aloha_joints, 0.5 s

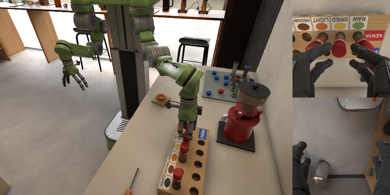R joints -1 -63 96 86 105 165 16, 339 -190 98, 0 0 -100, 0 100 0, 126, tips 18 -74 147, 18 74 147, -18 74 147, -18 -74 147. L joints 36 46 44 16 43 -130 7, 561 570 160, 0 9 -100, -100 5 0, 33, tips 18 25 147, 18 -24 147, -18 -25 147, -18 25 146. Torso joints 649. Base. Camera 1071 596 711, -74 -29 -61, -34 94 -3
[0.631, 0.808, 0.773, 0.287, 0.753, -2.276, 0.121, 0.26, 0.018, 0.025, 0.147, 0.018, -0.024, 0.147, -0.018, -0.025, 0.147, -0.018, 0.025, 0.146, -0.026, -1.102, 1.673, 1.494, 1.830, 2.878, 0.285, 1.00, 0.018, -0.074, 0.147, 0.018, 0.074, 0.147, -0.018, 0.074, 0.147, -0.018, -0.074, 0.147, 0.649, 0.000, 0.000, 0.000]

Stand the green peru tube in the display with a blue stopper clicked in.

[0.772, 0.451, 1.214, 0.324, 0.942, -2.513, 0.158, 0.26, 0.018, 0.024, 0.147, 0.018, -0.025, 0.147, -0.018, -0.025, 0.147, -0.018, 0.025, 0.146, -0.026, -1.105, 1.680, 1.490, 1.828, 2.880, 0.283, 1.00, 0.018, -0.074, 0.147, 0.018, 0.074, 0.147, -0.018, 0.074, 0.147, -0.018, -0.074, 0.147, 0.648, 0.000, 0.000, 0.000]
